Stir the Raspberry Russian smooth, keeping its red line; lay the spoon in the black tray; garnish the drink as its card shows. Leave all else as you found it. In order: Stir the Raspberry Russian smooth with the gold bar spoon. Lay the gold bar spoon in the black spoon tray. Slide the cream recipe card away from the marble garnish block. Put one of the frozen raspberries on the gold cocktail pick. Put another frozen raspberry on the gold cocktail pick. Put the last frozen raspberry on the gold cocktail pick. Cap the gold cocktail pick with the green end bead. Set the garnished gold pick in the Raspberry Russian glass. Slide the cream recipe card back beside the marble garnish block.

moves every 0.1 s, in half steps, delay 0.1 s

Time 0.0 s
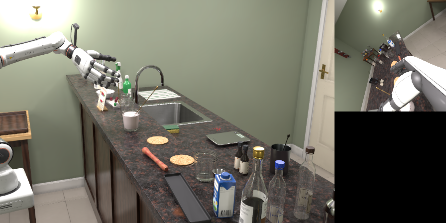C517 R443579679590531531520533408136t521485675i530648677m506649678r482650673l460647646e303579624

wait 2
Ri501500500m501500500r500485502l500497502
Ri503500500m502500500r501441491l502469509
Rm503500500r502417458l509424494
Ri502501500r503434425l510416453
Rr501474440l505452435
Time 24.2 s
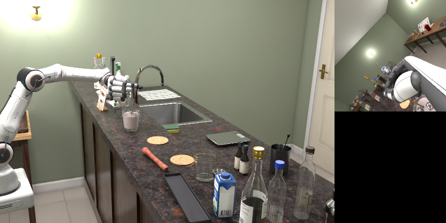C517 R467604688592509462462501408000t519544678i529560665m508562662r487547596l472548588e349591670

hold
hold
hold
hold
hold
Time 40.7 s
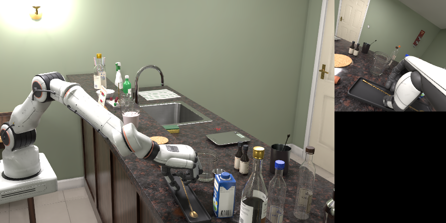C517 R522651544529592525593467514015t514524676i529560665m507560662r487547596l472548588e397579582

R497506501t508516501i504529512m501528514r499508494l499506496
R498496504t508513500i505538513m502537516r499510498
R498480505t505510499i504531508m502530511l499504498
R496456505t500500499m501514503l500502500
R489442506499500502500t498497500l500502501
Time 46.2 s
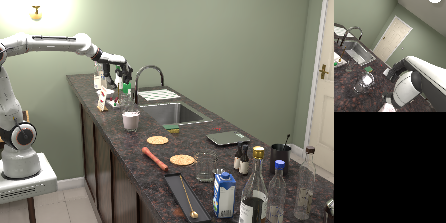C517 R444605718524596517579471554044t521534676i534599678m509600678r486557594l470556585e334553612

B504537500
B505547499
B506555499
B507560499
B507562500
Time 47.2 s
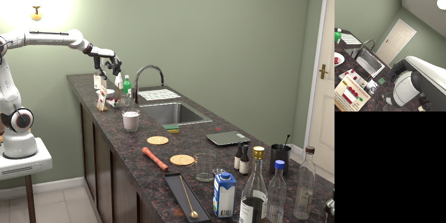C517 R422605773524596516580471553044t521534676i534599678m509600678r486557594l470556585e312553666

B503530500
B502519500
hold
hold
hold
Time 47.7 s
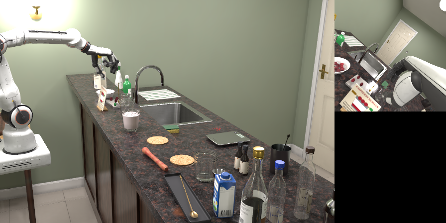C517 R419605781524596516580471553044t521534676i534599678m509600678r486557594l470556585e308553674

hold
hold
hold
hold
R500502500500502504500t500503500i500497500m500496499
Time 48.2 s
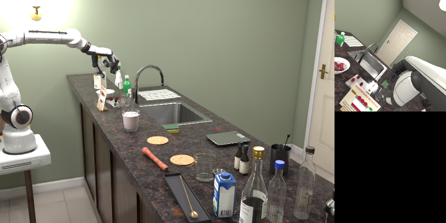C517 R419605781524596516580471553044t521534676i534599678m509600678r486557594l470556585e308553674

R499506502499504508500t500505500i500492500m500494499
R500514509497504516500i500496500m500495500
R499520513496508524500t500504500i500495500m500496500
R501524513494510528500t500503500i500496500m500496500
R501526513495510531500t500503500m500496500
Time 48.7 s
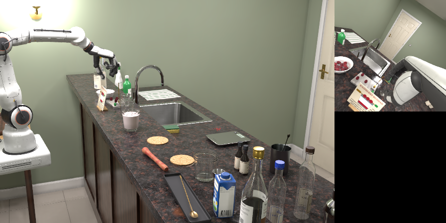C517 R417610783508599512586487549030t522540676i534591678m509592678r486557594l470556585e315551681

R500528515494510533500t500503500
R500528515494512533500t500503500i500498500r500500499l500500499
R500526515495512531500t500501500i500500501
R499526513496510529500t500503500i500499500m500498500
R499524508497506523500t499500500i500501500m500500501
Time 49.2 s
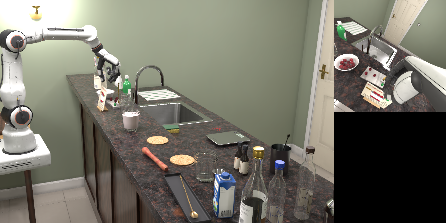C517 R416617788479597508591516539024t522544676i534588678m509589678r486557593l470556584e327551693

R498522504497504516500l500500501
R496518498m500501500
R496514498
R495506496
hold
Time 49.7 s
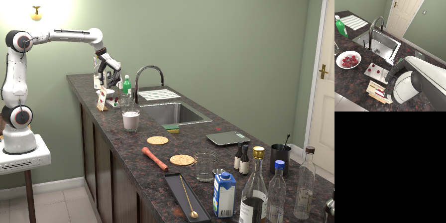C517 R415622789472596507590524537025t521543676i534589678m509589678r486557593l469556585e330551696

hold
hold
hold
R497510497
R493520495
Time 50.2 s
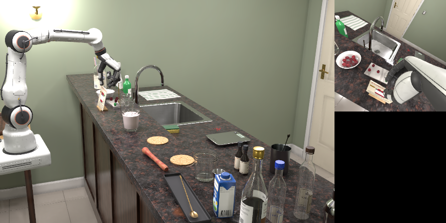C517 R415622788472596507590523537025t521543676i534589678m509589678r486557593l469556585e329551695

R492530494
R490534493
R490532493
R492524494
hold
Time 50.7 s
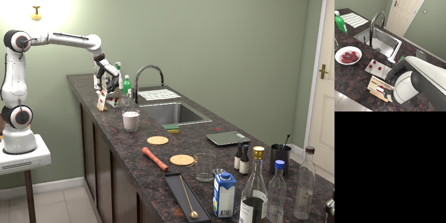C517 R412631787472596507590524537025t521543676i534589678m509589678r486557593l469556585e328551694

R499502497
hold
hold
Rt500505500i500494500m500495500
hold
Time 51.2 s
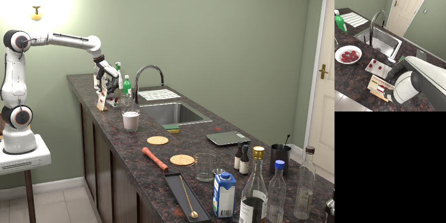C517 R412632787472596507590523537022t521545676i534588678m509588678r486557593l469556585e328551694

Ri500494500m500495500
Rt500504500i500494500m500495500
Rt500504500i500494500m500495500
Rt500504500i500493499m500495499
Rt500504500i500494499m500494499
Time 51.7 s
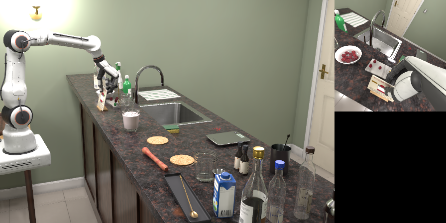C517 R412632787472596507590523537007t521551676i534578678m509580678r486557593l469556585e328551694

Rt500504500i500496500m500495500
Rt500499500i499500500m500496500
Rt500503499i499499499m500501500l501500499
Rt501508497i499497498m500499498r500501497l501500497
Rt501513496i499495498m500497498r500500496l501501496
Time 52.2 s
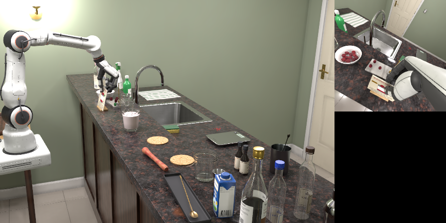C517 R412632787472596507590523537001t521553677i533575678m509576678r486557593l470556584e328551694

Ri499494498r500500496l501501496
Rt501510497m499496498r500500496l501501496
Rm499495498r500500496l501501497
Rr500501496l500501497
Rr500501496l500500497
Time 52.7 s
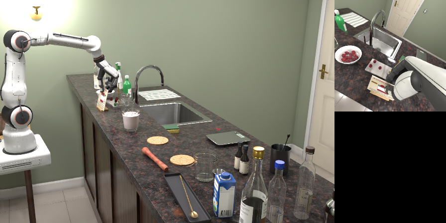C517 R412632787472596507590523537000t521555676i534574678m509575677r486557586l470557578e328551694

Rr499501496l500501497
hold
Rr499501497l500501497
hold
Rr500502498l500501498
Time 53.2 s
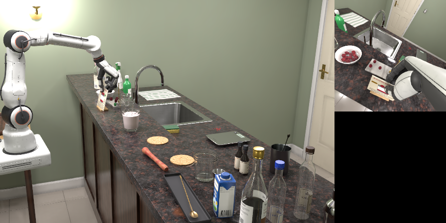C517 R412632787472596507590523537000t521555676i534574678m509575677r486558580l469559573e328551694

hold
hold
Rr499502499
hold
R497498497
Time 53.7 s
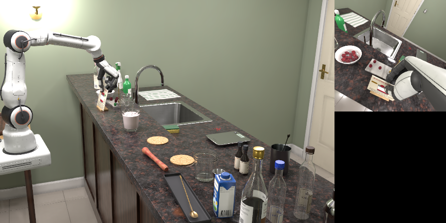C517 R412632787472596507590523537000t521555676i534574678m509575677r485561579l469560572e328551694

hold
hold
hold
R501494498
R501492498
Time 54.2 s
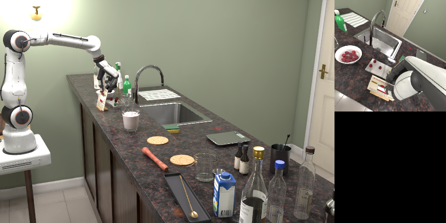C517 R412631787472596507590523537000t521555676i534574678m509575677r485561579l469560572e328551694

R499490497
R499492497
R499494497
hold
hold
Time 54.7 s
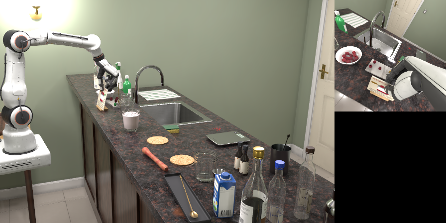C517 R412630787472596507590523537000t521555676i534574678m509575677r485561579l469560572e328551694

hold
hold
R496494505
R489492515
R477492532500502500500
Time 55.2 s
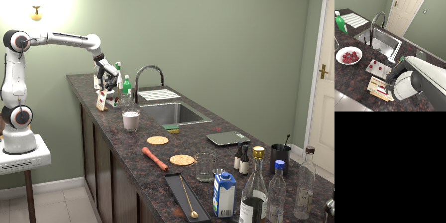C517 R411630788472596507590523537000t521555676i534574678m509575677r485561579l469560572e328551694

R468494547
R463494560502504501500
R461498564
R458500565500504500500
R460500561
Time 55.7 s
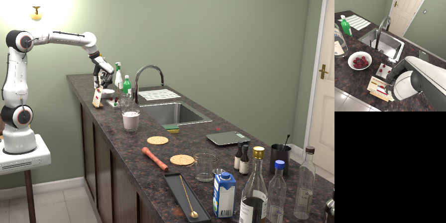C517 R402629803472596508591524534000t521555676i534574678m509576677r485561579l469560572e330552699

R467502549502502501500
R477508533
R486510518
R496510505
R498510499
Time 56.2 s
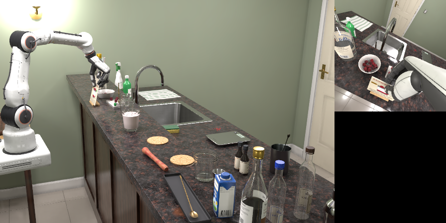C517 R396630814472596509591523533000t521555676i534574677m509575677r485561579l469560572e332553705

hold
hold
hold
hold
R499504497t500505498i499498499m500498499
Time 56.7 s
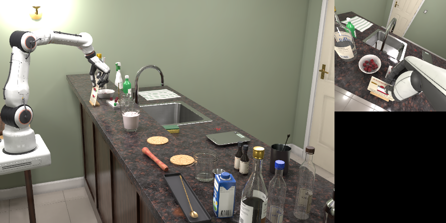C517 R396631814472596509591523533000t521555676i534574677m509575677r485561579l469560572e332553705

R499500497t501500500i500499500m500499500
Rt500499500i500501500m500501500
R499498497t500499500i500502500m500502500
R502488496t500498500i500503500m500503500
R505474498t500498500i500503500m500503500
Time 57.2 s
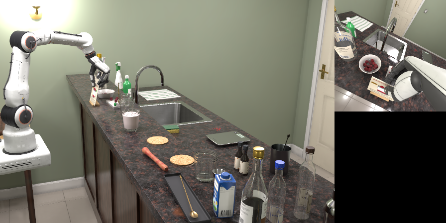C517 R395630815472596509591524533003t521552676i533575677m509577677r485561579l469560572e332553705

R511458500t500492500i500511500m500510500r500498505l501498504
R514452502500498500500t500487500i500516500m500515500l500498504
R518460504500492496500t500483501i500519501m500518501r500498510l501497508
R522478505501484494500t500489501l500499505
R529494508501476492500t500495500r500500505l500501504
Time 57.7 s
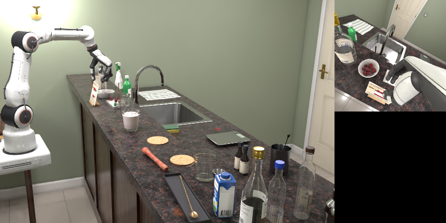C517 R400620816474596507590521539042t521534677i534597678m509598678r485558589l469556580e333553707

R535502509502472490500i500502500r500500503l501500502
R535508509503470488500r500500503l501500502
R537516510504468486500
R537524510504468486500r500499502l501499502
R537528510504468486500
